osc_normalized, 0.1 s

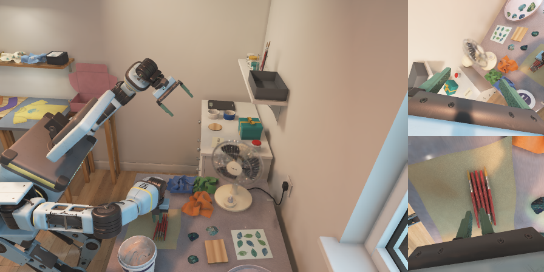R 530 -13 57, 0 0 -100, 100 0 0, 18. L 613 184 576, 69 0 -72, -68 -33 -66, 110. Base. Camera 719 -988 1129, 1 86 -52, 100 3 6

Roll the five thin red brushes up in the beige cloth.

[0.046, -0.003, -0.001, 0.000, 0.000, 0.000, 0.67, 0.000, 0.000, 0.000, 0.000, 0.000, 0.000, -1.00, -0.044, -0.001, 0.000]
